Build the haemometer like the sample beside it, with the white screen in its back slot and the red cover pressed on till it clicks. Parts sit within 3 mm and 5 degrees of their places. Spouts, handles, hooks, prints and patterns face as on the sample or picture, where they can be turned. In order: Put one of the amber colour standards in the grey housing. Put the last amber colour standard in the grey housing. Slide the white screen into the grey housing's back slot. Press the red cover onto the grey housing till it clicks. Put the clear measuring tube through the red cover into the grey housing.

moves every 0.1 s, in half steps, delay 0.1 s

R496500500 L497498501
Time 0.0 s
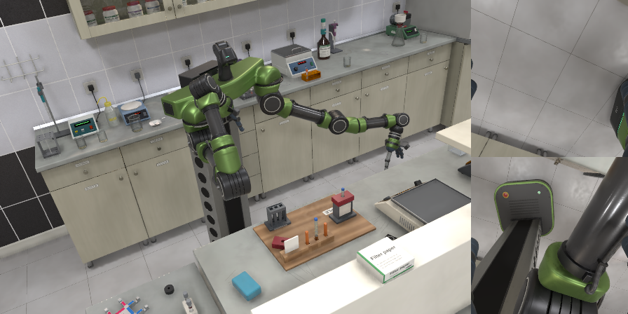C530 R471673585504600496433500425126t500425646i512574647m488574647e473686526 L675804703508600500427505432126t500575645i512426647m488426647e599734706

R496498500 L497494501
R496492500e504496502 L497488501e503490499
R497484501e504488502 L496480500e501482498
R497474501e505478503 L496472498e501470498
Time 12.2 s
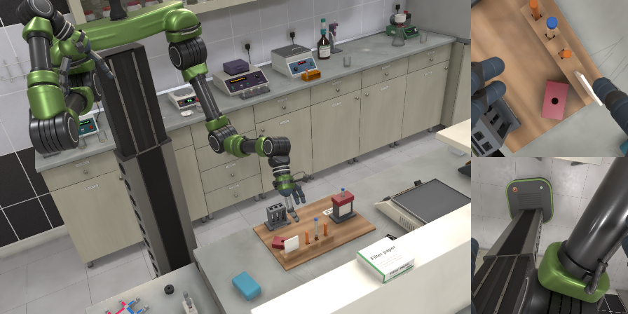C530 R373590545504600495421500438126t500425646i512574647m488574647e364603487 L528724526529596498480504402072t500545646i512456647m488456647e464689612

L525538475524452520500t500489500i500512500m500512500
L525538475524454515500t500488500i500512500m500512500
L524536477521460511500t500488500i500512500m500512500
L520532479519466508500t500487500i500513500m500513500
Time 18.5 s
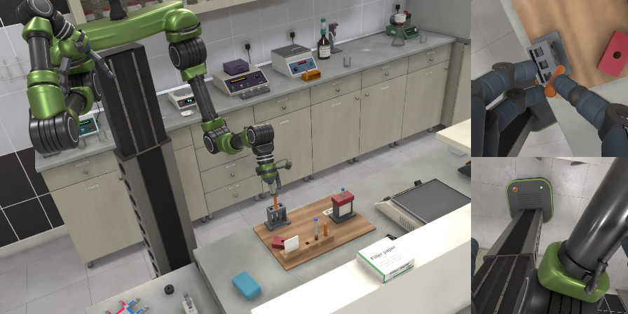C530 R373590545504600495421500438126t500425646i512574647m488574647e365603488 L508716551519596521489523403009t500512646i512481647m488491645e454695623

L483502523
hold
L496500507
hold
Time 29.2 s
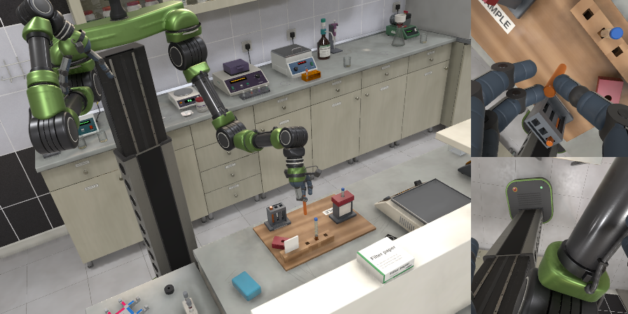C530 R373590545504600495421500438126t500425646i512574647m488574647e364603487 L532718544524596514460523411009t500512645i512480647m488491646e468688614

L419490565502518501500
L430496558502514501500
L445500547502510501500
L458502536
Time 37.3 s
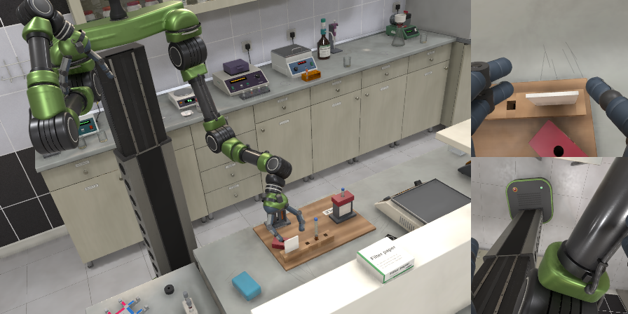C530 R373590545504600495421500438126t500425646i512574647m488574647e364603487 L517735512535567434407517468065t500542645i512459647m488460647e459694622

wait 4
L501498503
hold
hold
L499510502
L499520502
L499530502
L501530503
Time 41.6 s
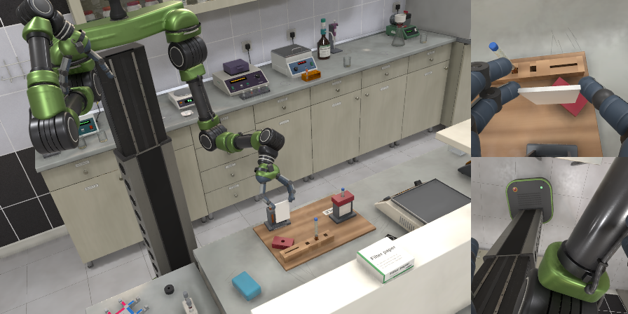C530 R373590545504600495421500438126t500425646i512574647m488574647e364603488 L512716539532567433406517472055t500535646i512459647m488467648e448698638

L475484605500504500500
L479496593
L483506573500502500500
L488510555500502500500
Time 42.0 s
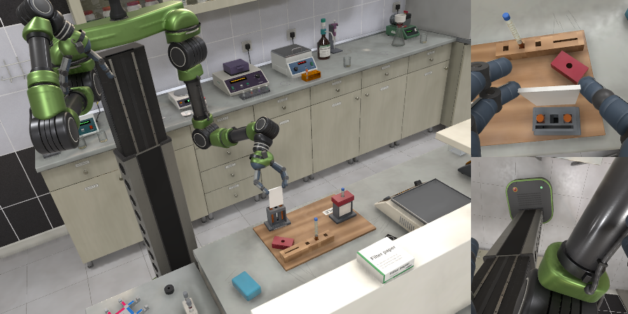C530 R373590545504600495421500438126t500425646i512574647m488574647e365603488 L508715555531567432405517473055t500535646i512459647m488467648e439699645

L492508536
L494508524
hold
hold
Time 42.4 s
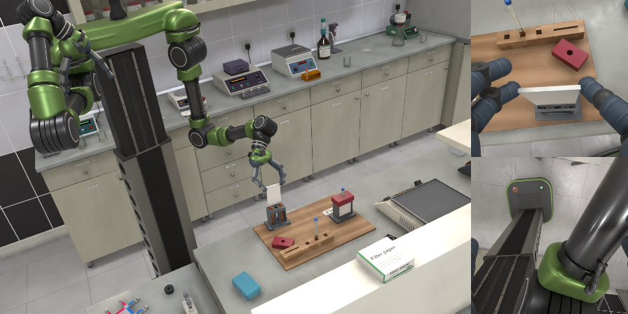C530 R373590545504600495421500438126t500425646i512574647m488574647e365603488 L507716560531567432405517474055t500535646i512459647m488467648e436699647

hold
hold
L500502504
L501506503500502500500
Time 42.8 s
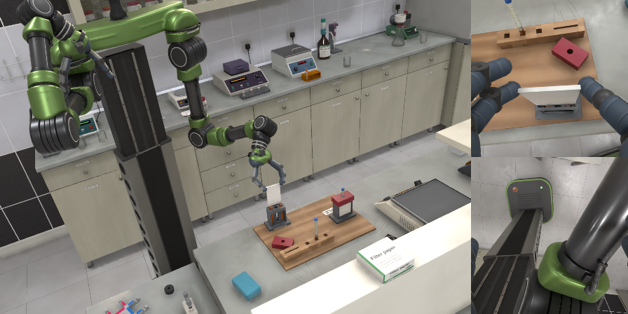C530 R373590545504600495421500438126t500425646i512574647m488574647e365603488 L507717560531567432405517474055t500535646i512459647m488467648e436699647

L501510503500504500500
L501512503
L501512503
L499512502
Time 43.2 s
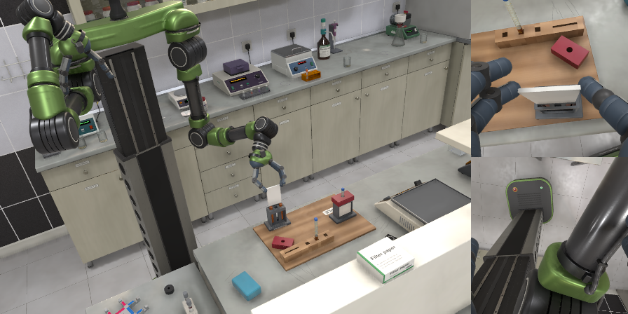C530 R373590545504600495421500438126t500425646i512574647m488574647e365603488 L507719560529567432405517476055t500535646i512459647m488467648e437699647

L499512502
L498512504
L498514504
L498512504
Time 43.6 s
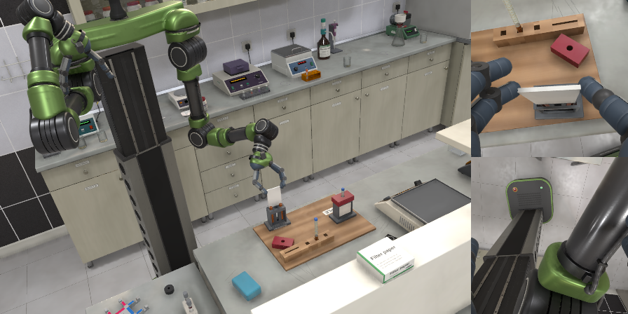C530 R373590545504600495421500438126t500425646i512574647m488574647e365603488 L507720560529567431405517476055t500535646i512459647m488467648e436699647

L499498502
hold
hold
hold
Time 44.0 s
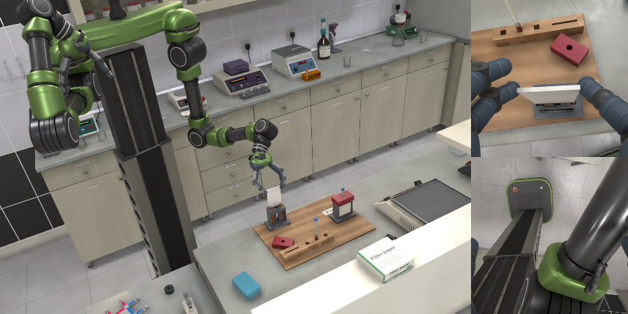C530 R373590545504600495421500438126t500425646i512574647m488574647e365603488 L507720560529567432405517476054t500534645i512459647m488466648e436699647

hold
hold
L498492504
L496484503
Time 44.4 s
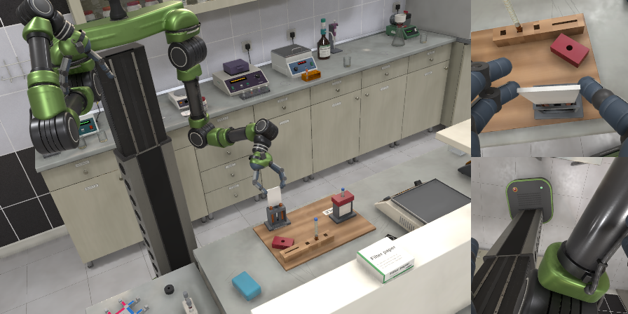C530 R373590545504600495421500438126t500425646i512574647m488574647e365603488 L507720560529567432405517476054t500534645i512459647m488466648e436699647

L496480503
L496480503498500499500
hold
hold
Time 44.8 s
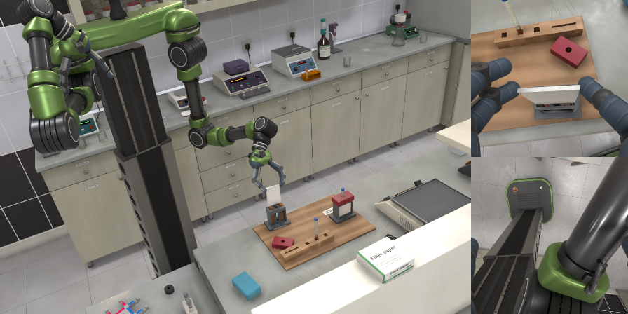C530 R373590545504600495421500438126t500425646i512574647m488574647e365603488 L507717560530566431405517476054t500534645i512459647m488466648e436699647

hold
hold
L499502502
L498506504
L498510504
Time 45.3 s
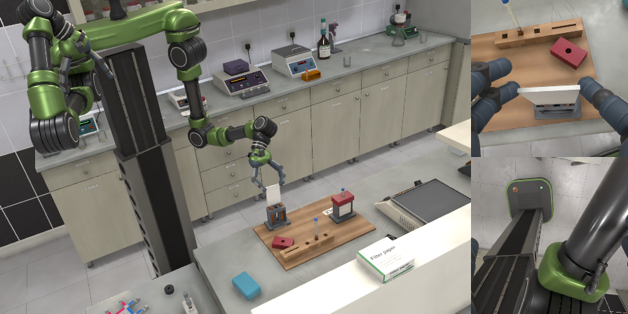C530 R373590545504600495421500438126t500425646i512574647m488574647e365603488 L507717560530566431405517476054t500534645i512459647m488466648e436699647

L498512504
L499512502
L499512502
L499512502
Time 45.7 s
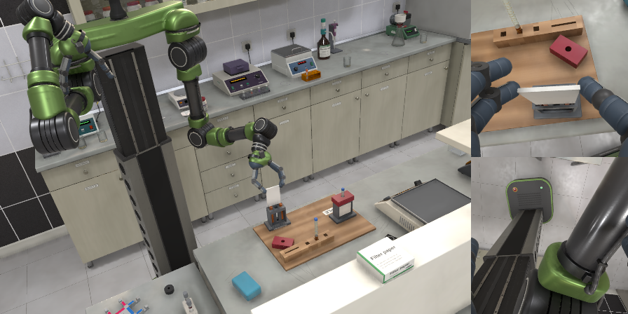C530 R373590545504600495421500438126t500425646i512574647m488574647e365603488 L506719560530566431405517475054t500534645i512459647m488466648e435699648

L498512504
L500510504
L501498503
hold
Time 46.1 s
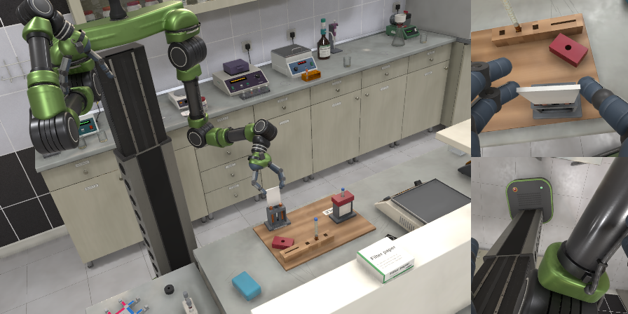C530 R372590545504600495421500438126t500425646i512574647m488574647e365603488 L506721560530566431405518476054t500534645i512459647m488466648e435699648

hold
hold
hold
hold
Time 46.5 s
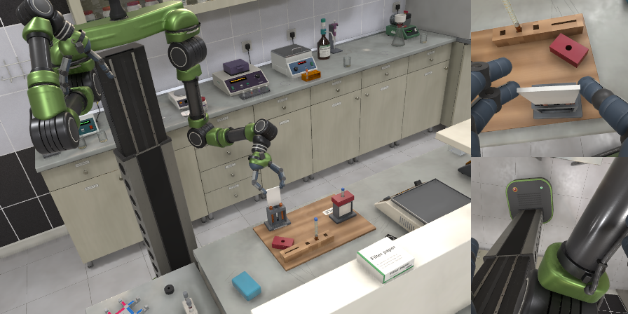C530 R373590545504600496421500438126t500425646i512574647m488574647e365603488 L507720560530566431405517476054t500534645i512459647m488466648e435699648

L498490504
L500482504
L500478504
L501480503
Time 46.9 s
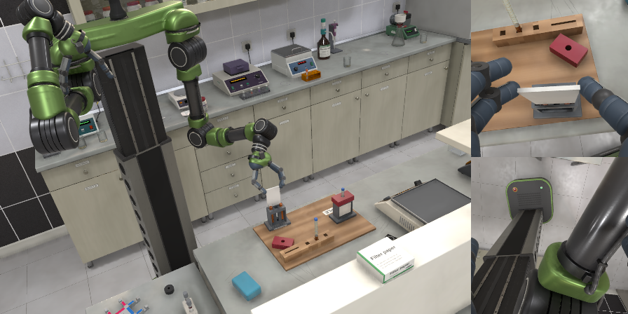C530 R373590545504600495421500438126t500425646i512574647m488574647e365603488 L506719560530566431405517476054t500534645i512459647m488466648e436699648

L501486503500498500500
hold
hold
hold
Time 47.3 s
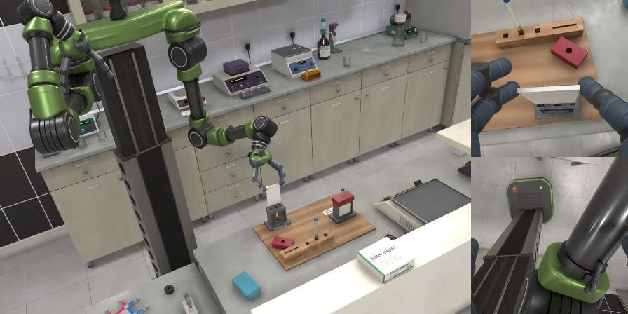C530 R373590545504600495421500438126t500425646i512574647m488574647e365603488 L507717560530566432405517475054t500534645i512459647m488466648e436699648

hold
L499504502
L498508504
L498512504
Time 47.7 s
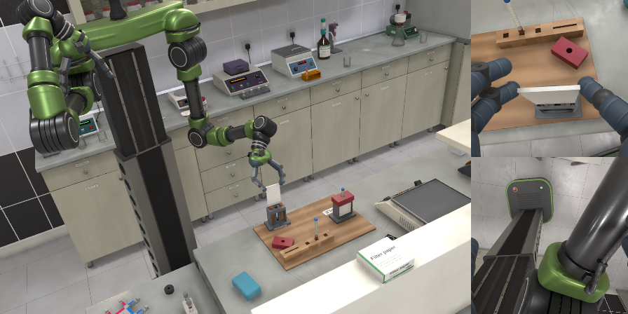C530 R373590545504600495421500438126t500425646i512574647m488574647e365603488 L507717560530566432405517475054t500534645i512459647m488466648e436699648

L498512504
L499512502
L499512502
L499512502
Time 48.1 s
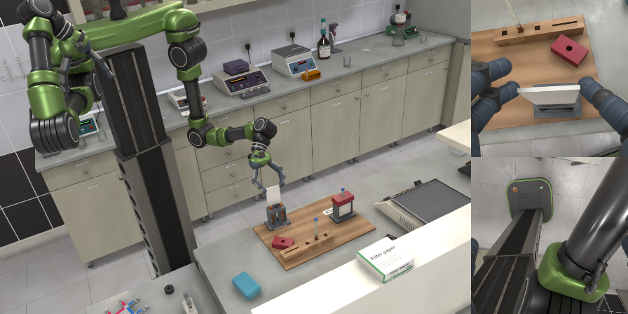C530 R373590545504600495421500438126t500425646i512574647m488574647e365603488 L507719560530566432405517475054t500534645i512459647m488466648e435699648

L501512503
L501508503
hold
hold
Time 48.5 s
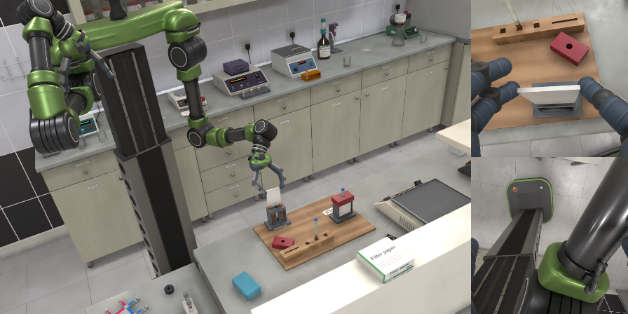C530 R373590545504600495421500438126t500425646i512574647m488574647e365603488 L507721560530566432405517475054t500534645i512459647m488466648e435699648

hold
L497516501502500501500
L497534501503500499500
L497552501
L498560504
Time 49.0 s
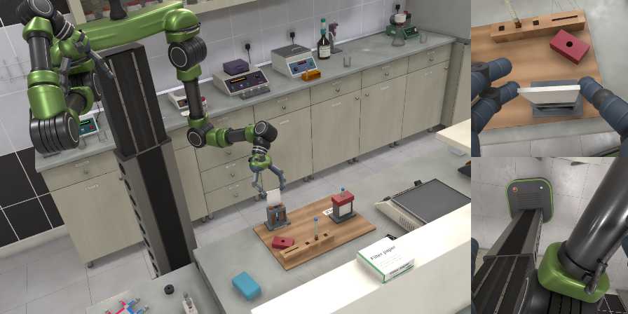C530 R373590545504600495421500438126t500425646i512574647m488574647e365603488 L507725560530567432405518475054t500534645i512459647m488466648e434699648

L498558504
L498552504
L498540504
L498528504
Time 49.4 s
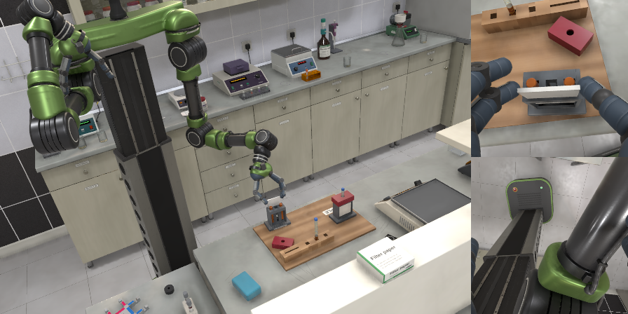C530 R373590545504600495421500438126t500425646i512574647m488574647e365603488 L506734560530567432405518475054t500534645i512459647m488466648e434699649

L499516502
hold
hold
hold
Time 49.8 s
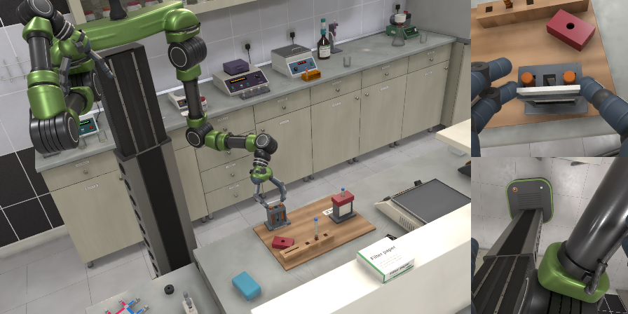C530 R372590545504600495421500438126t500425646i512574647m488574647e365603488 L506737560531567432405518475054t500534645i512459647m488466648e433699649

L499502502502500501500
hold
hold
hold
L498494504
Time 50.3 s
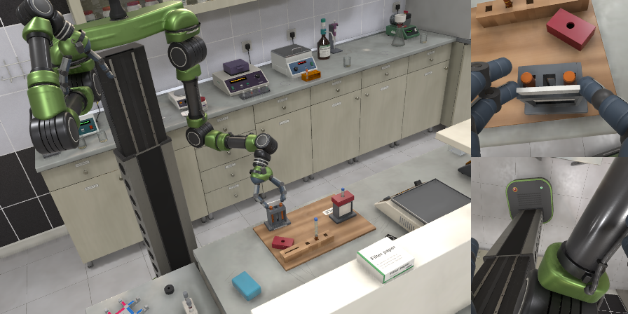C530 R373590545504600495421500438126t500425646i512574647m488574647e365603488 L506737560531567433405518475054t500534645i512459647m488466648e434699649

L498486504
L500486504
L500490504500502500500
L500498504
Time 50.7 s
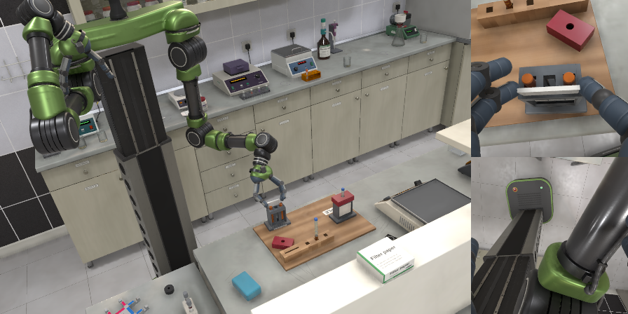C530 R373590545504600495421500438126t500425646i512574647m488574647e365603488 L506735560530568433405518475054t500534645i512459647m488466648e434699649

L500506504
L499510502
L499512502
L499508502
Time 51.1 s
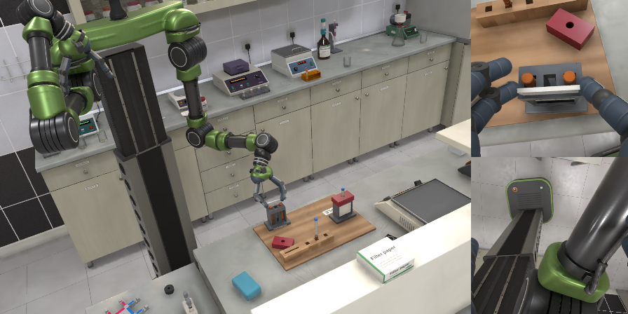C530 R373590545504600495421500438126t500425646i512574647m488574647e365603488 L506737560530568433405518476054t500534645i512459647m488466648e434699649

hold
hold
L500496504
L500488504
L500486504
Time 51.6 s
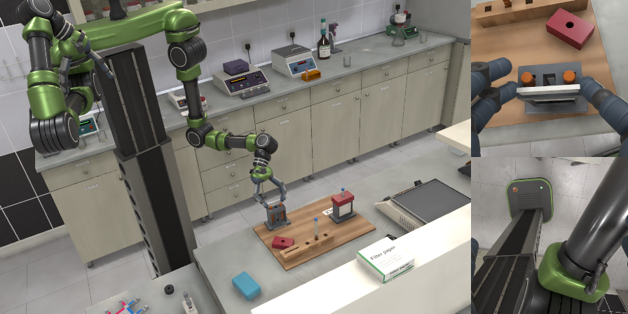C530 R373590545504600495421500438126t500425646i512574647m488574647e365603488 L506736561530568433405518476054t500534645i512459647m488466648e434699649

hold
L498498504
L498506504
L498510504
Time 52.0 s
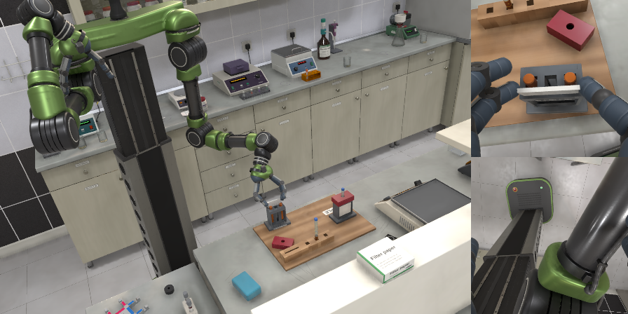C530 R373590545504600495421500438126t500425646i512574647m488574647e365603488 L506736561530568433405518476054t500534645i512459647m488466648e434699649

L498512504
hold
hold
hold
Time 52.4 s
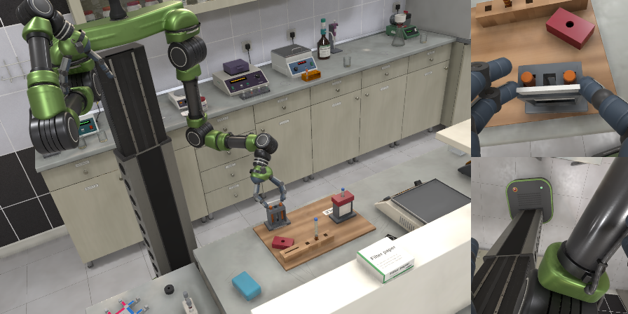C530 R373590545504600495421500438126t500425646i512574647m488574647e365603488 L506737561530567433405518476054t500534645i512459647m488466648e433699649

L500496504
L500488504
L500486504
hold
L498498504
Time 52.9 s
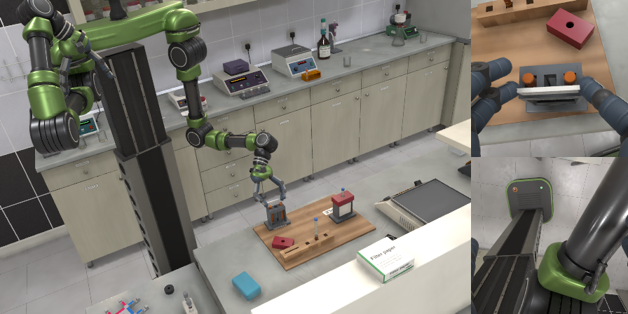C530 R373590545504600495421500438126t500425646i512574647m488574647e365603488 L506735561530568433405518476054t500534645i512459647m488466648e433699649

L498506504
L498512504
L498512504
hold
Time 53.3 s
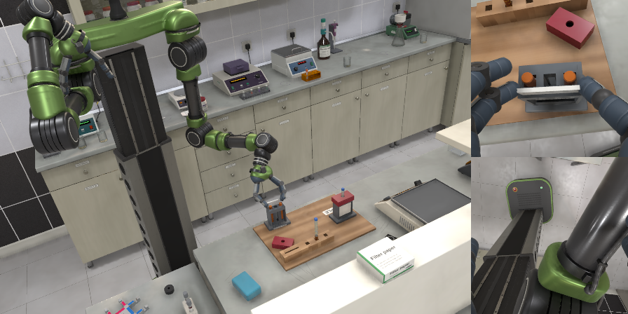C530 R373590545504600495421500438126t500425646i512574647m488574647e365603488 L506737561530568433405518476054t500534645i512459647m488466648e433699649

hold
hold
L501496503
L501488503
L500486504
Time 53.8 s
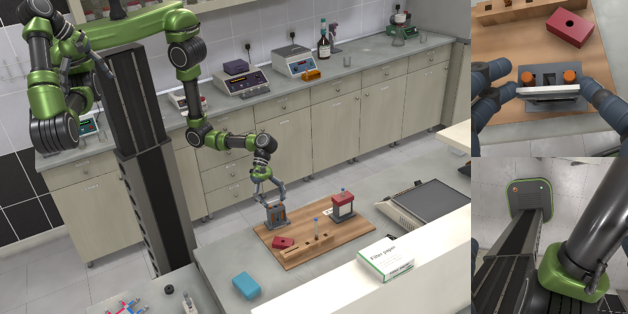C530 R373590545504600495421500438126t500425646i512574647m488574647e365603488 L506736561530568433405518476054t500534645i512459647m488466648e433699649

hold
L497498505
L498506504
L498512504
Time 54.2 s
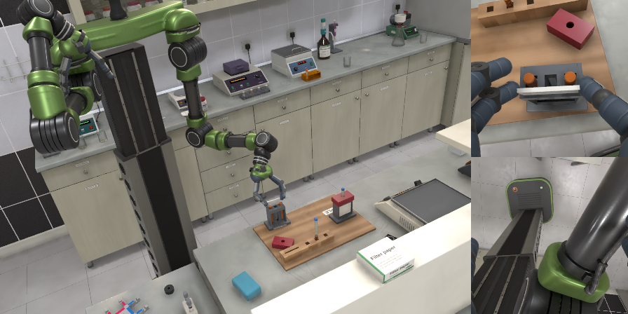C530 R373590545504600495421500438126t500425646i512574647m488574647e365603488 L506736562530568433405518476054t500534645i512459647m488466648e433699649

L499512502
L499508502
hold
hold
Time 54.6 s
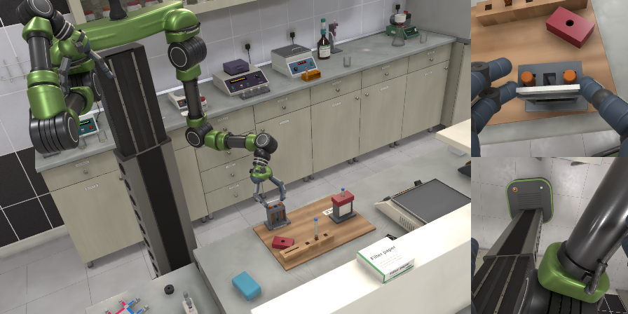C530 R373590545504600495421500438126t500425646i512574647m488574647e365603488 L506737561530567433405518476054t500534645i512459647m488466648e433699649

L500500500
L501496498502500501500
L503494495
L503494495504500502500
hold
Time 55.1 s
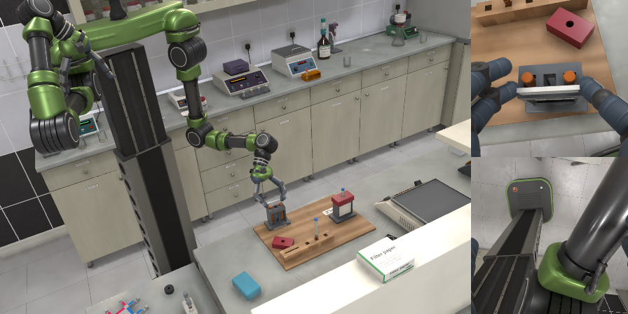C530 R373590545504600495421500438126t500425646i512574647m488574647e365603488 L506736560530568433405518476054t500534645i512459647m488466648e434699649

L501496498
hold
hold
hold
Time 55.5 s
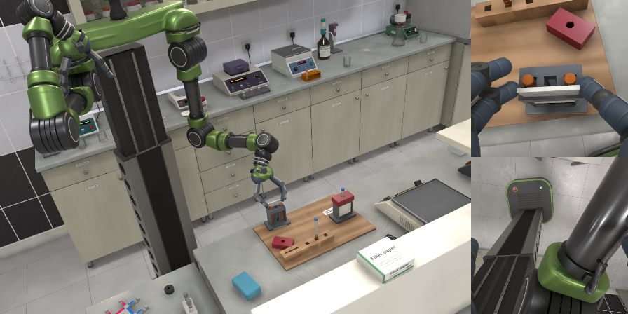C530 R373590545504600495421500438126t500425646i512574647m488574647e365603488 L507736560529569434405518476054t500534645i512459647m488466648e435699648

L499502502
L499506502
L498508504
L498506504
hold
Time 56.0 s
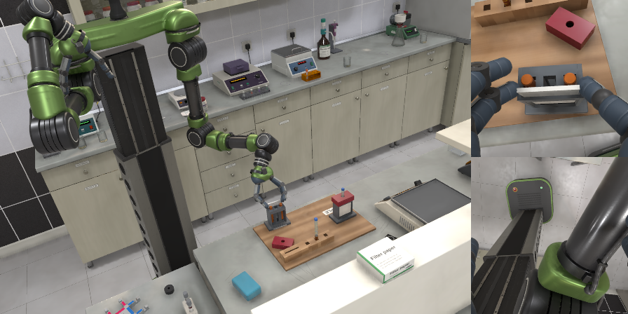C530 R373590545504600495421500438126t500425646i512574647m488574647e365603488 L507737560529569434404518476054t500534645i512459647m488466648e435699648

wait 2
L501500503t500501500m500504500
Lt500501500m500501500
Lt500501500i500498500m500498500
L499498502t500502500i500497500m500497500
L499496502t500503500i500495500m500495500
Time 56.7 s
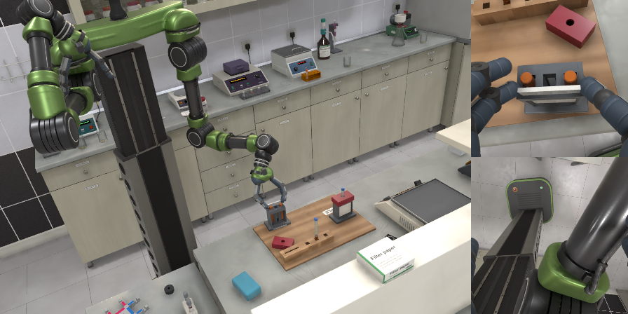C530 R373590545504600495421500438126t500425646i512574647m488574647e365603488 L507738560529569434405518476057t500536646i512458647m488465648e435699648

L499492502t500504500
L499482502t500505500i500499500m500495499
L499470502i500503500m500497499
L500462496502496505500i500504500
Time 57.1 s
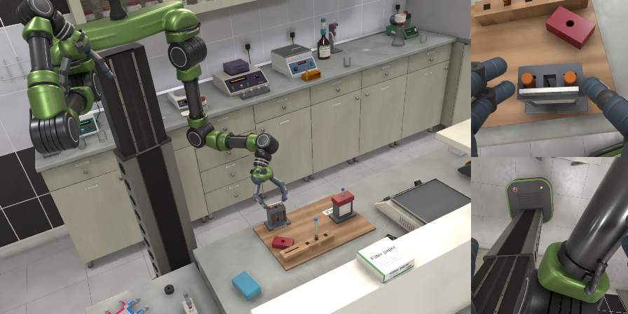C530 R373590545504600495421500438126t500425646i512574647m488574647e365603488 L507736560529569434405518476065t500540646i512455647m488460647e435699648

L500460487503490511500i500504500
L505472466509480521500
L507488449513472530500m500501500
L509504437515464535500
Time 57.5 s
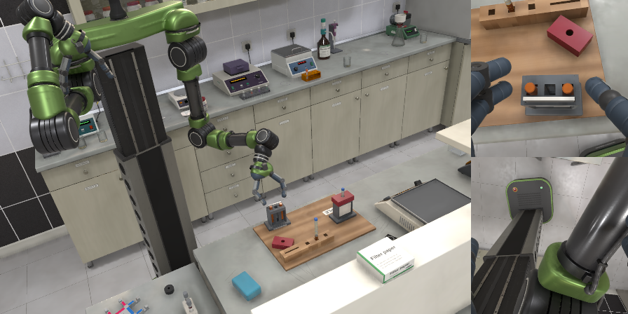C530 R373590545504600495421500438126t500425646i512574647m488574647e365603488 L507731557529573438405512470065t500541645i512459647m488459647e439699645

L508516434518458537500
L507522438518456537500
L507526440519454536500
L507528445520452534500
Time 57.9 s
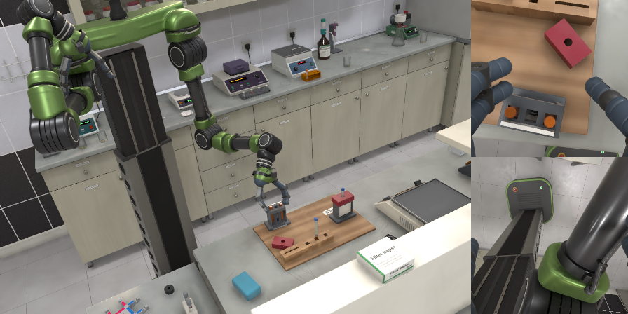C530 R373590545504600495421500438126t500425646i512574647m488574647e365603488 L508734546525585453414497449065t500541645i512459647m488459647e447699638

L506530447521450529500
L505534448521450528500
L507538449522450526500
L507542449522450523500
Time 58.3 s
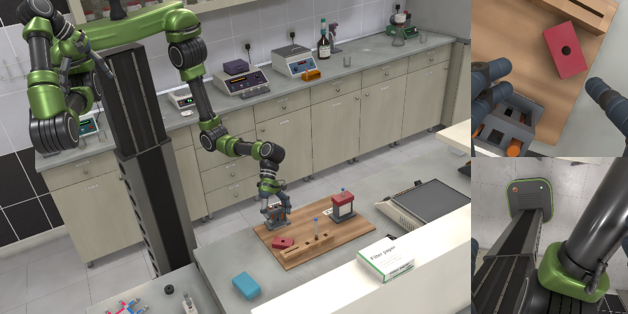C530 R373590545504600495421500438126t500425646i512574647m488574647e365603488 L509739537520594471433492426065t500541645i512459647m488459647e453697629

L507544454522450519500
L504544459519456515500
L504540468517464511500
L503532479512474507500
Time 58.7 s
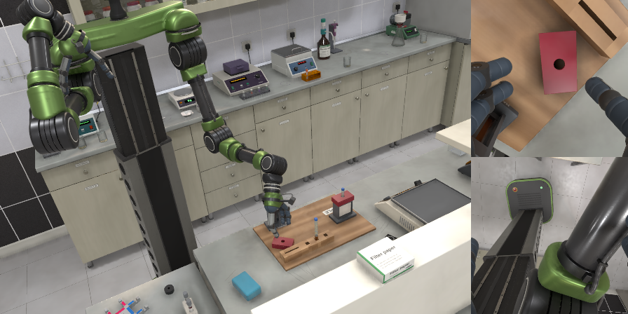C530 R373590545504600495421500438126t500425646i512574647m488574647e364603488 L510747530515598488456496410065t500541645i512459647m488459647e458694620

L500522487509482505500
L501514494
hold
L500502500500498500500
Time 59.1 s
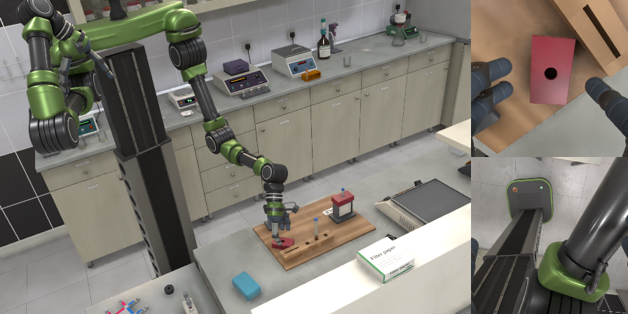C530 R373590545504600495421500438126t500425646i512574647m488574647e364603487 L511751527513599495466500406065t500541645i512459647m488459647e459692617

L499498502
hold
hold
L499512502t500499500
L499524502t500491499i500507499m500507499
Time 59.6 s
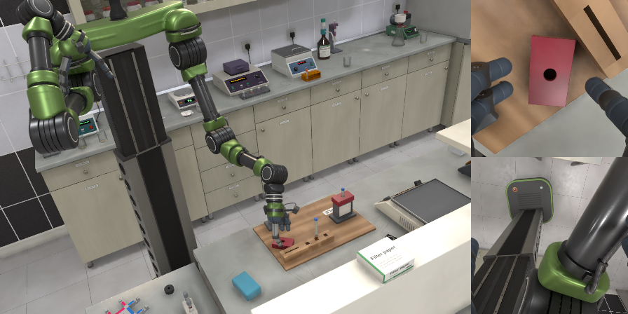C530 R373590545504600495421500438126t500425646i512574647m488574647e364603488 L511751527513599495466500406065t500541645i512459647m488459647e459692617

L499534502t500497500i500503500m500503500
L499536502t500491499i500507499m500507499
L499530502t500501500i500501500m500501500
L499522502
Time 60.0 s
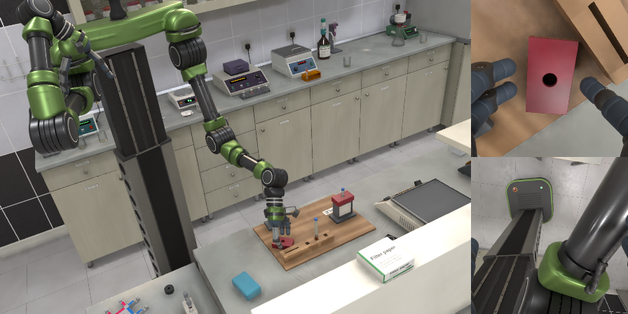C530 R373590545504600495421500438126t500425646i512574647m488574647e364603488 L510757527513599495466500406053t500534645i512464646m488465646e459692616

hold
hold
hold
hold
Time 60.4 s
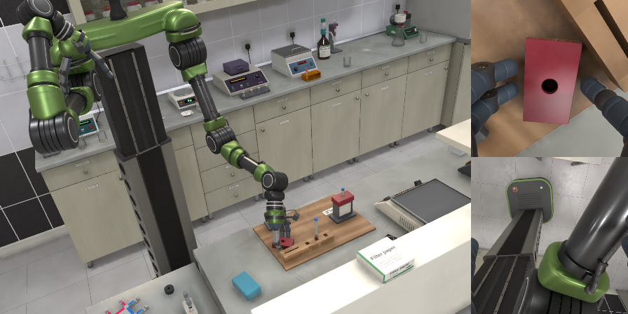C530 R373590545504600495421500438126t500425646i512574647m488574647e364603487 L510759527513599495466500406055t500537645i512464646m488465647e459692616

Lt500492500i500508500m500508500
Lt500497500i500502500m500502500
Lt500487497i500510498m500510498
Lt500495500i500505500m500505500
hold
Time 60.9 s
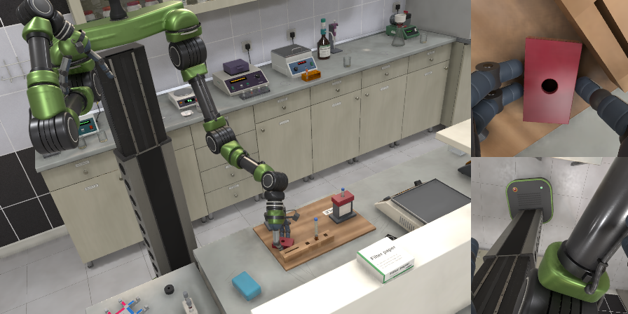C530 R373590545504600495421500438126t500425646i512574647m488574647e364603488 L510759527513599495466500406040t500528644i512471646m488471646e459692616

Lt500496500i500503500m500503500
Lt500483495i500512497m500512497
Lt500472489i500521493m500521493
Lt500471487i500523492m500523492
